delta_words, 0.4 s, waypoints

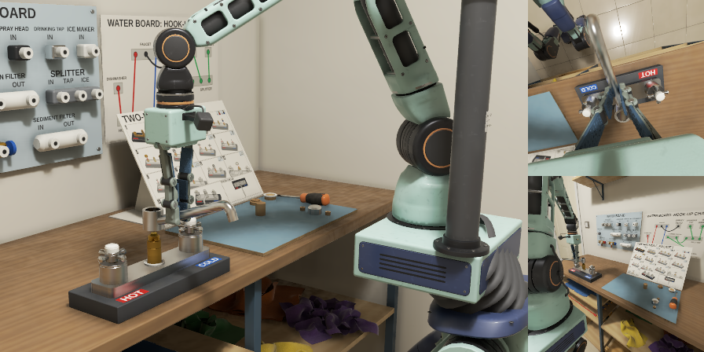R -148 310 1127, 1 100 0, -56 0 -83, 16. Base. Camera 467, 0 21 98, 100 -1 0

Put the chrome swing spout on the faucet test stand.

R right 2 down 8 tipaway 1 ccw 1 close 16 B500500500
